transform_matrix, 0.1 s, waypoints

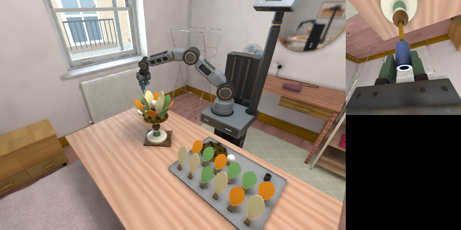R 328 -566 1063, -7 -33 -94, 98 -22 0, 32. Base. Camera 1068 467 1573, -61 -58 -54, -69 73 -1
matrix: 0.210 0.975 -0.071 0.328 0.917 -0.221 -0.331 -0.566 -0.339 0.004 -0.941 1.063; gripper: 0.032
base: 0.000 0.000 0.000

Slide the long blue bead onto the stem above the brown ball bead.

matrix: 0.194 0.978 -0.078 0.328 0.919 -0.209 -0.334 -0.568 -0.343 -0.007 -0.939 1.031; gripper: 0.026
